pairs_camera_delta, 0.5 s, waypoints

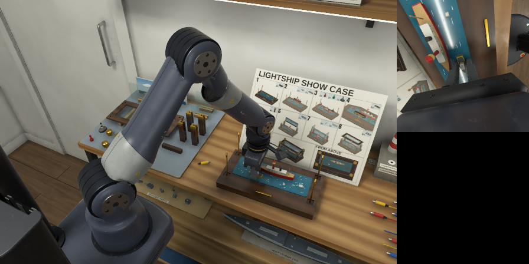R 190 135 1099, 6 75 66, -45 61 -65, 20. Base. Camera 877, -6 -75 -66

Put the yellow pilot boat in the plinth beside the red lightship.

position x=-1 y=-13 z=-13 rotation rx=+0.0 ry=-0.1 rz=+0.1 grip=+5 | base forward=+0 left=+0 turn_left=+0.0
